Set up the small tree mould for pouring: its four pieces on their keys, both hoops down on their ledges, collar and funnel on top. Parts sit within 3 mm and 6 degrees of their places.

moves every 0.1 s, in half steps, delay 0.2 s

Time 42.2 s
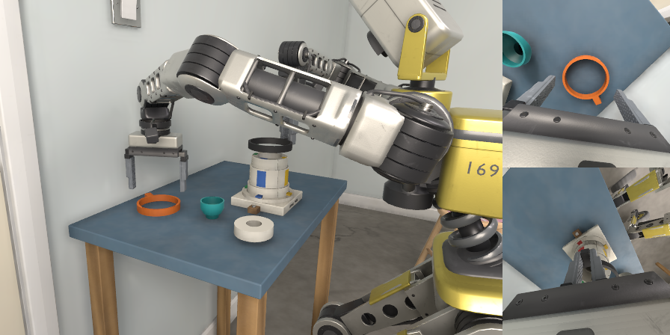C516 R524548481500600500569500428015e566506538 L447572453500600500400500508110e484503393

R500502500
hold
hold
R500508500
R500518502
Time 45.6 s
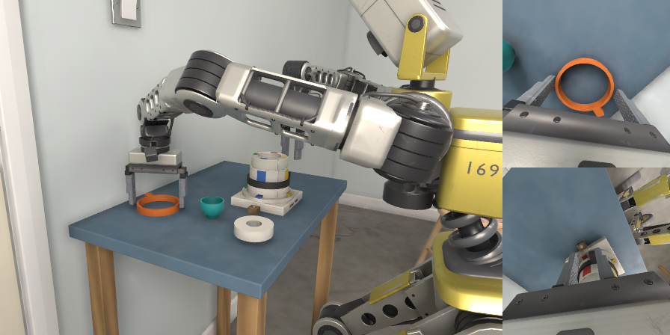C516 R528559488500600500569500428032e577513543 L446582453500600500400500509110e483509394

R544446579 L500500500500500500490
R535460565 L500500500500500500490
R525482544 L500500500500500500490
R512496525
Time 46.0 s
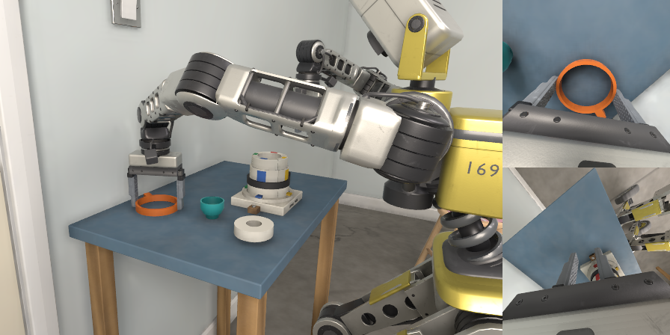C516 R539544507499600499569500428032e596513546 L446584453500600500400500509099e483509394

R505500510
hold
hold
L500488502
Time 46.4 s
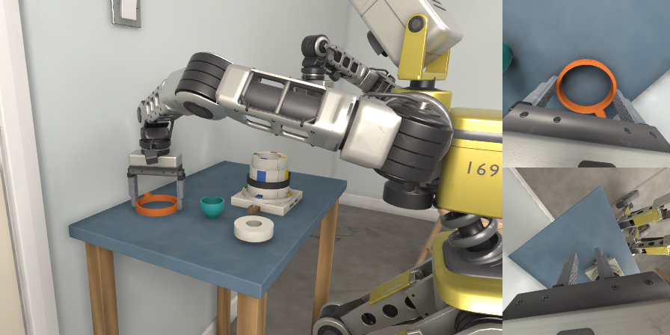C516 R543542514500600499569500428032e601514546 L446584453500600500400500509099e483509394

L502472502500502500500
L506446502500512500500
L512426501500524500500
L528410506500540500500
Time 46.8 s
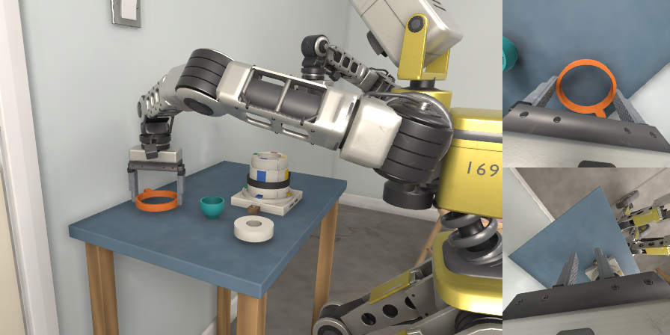C516 R543542514500600500569500428032e601514546 L446581454500600500400500509099e483508394

L547406510500554500500
L569416515500564500500
L585430520500568500500e519452489
L599448523500572498500e518458495
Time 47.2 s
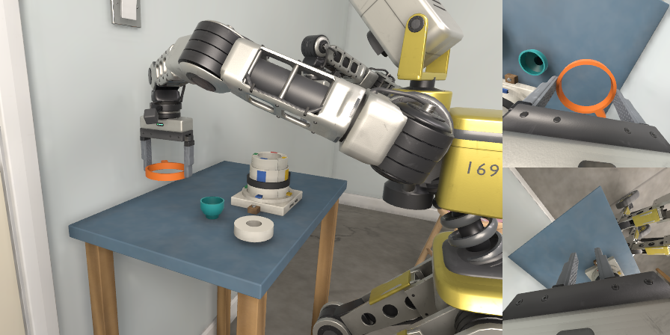C516 R543542514500600500569500428032e601514546 L454561455499600500409499542099e485499391

L607462524500572498500
L609476524500572498500
L610484526500570500500
L612486526500564500500
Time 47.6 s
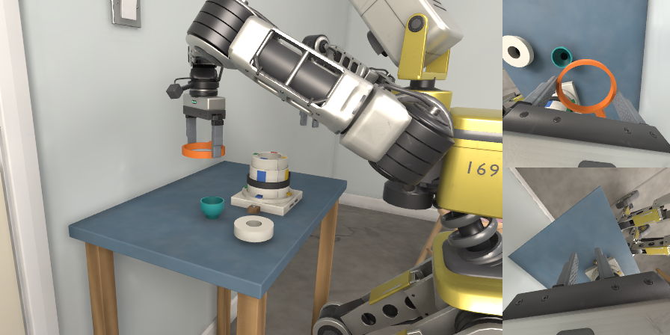C516 R543542514500600500569500428032e601514546 L476550460500600500444500583099e489489389

L610488526500556500500
L603492524500540498500e522484532
L591496521500524498500
L567500515500512498500
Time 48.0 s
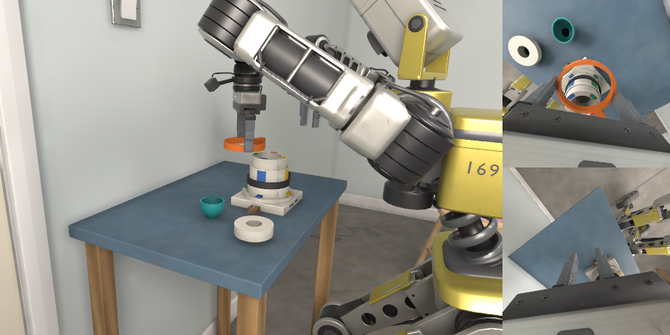C516 R543542514500600500569500428032e601514546 L499547466499600500486500599099e492486393

L541506511
L518510505
L504512500
L498510500
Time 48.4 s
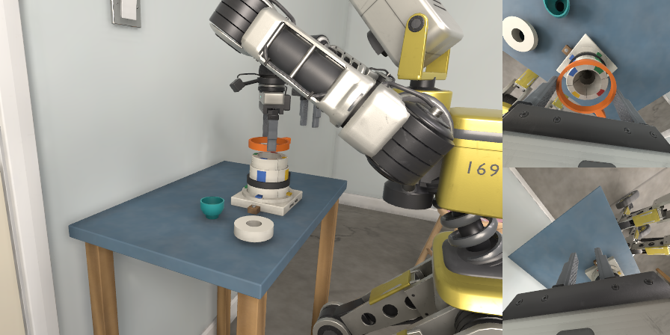C516 R543542514500600500569500428032e601514546 L512548469500600500494500600099e495484399

hold
L500502500
hold
hold
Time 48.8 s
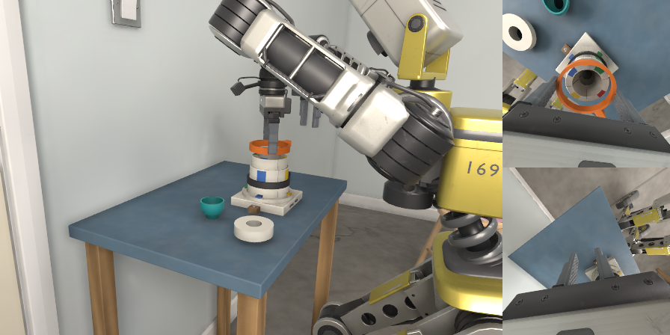C516 R543542514500600500569500428032e601514546 L512550469500600500494500600099e495485399

hold
L500506502
L502512504
L502514504
L500514502
L500516500
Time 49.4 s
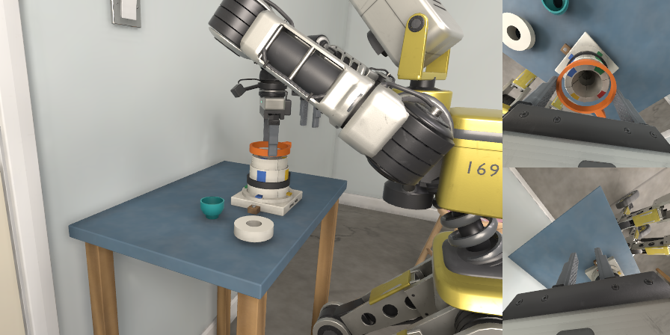C516 R543542514500600500569500428032e601514546 L512551469500600500494500600099e495486400

L500516500
L502520500
L500524500
L500522500
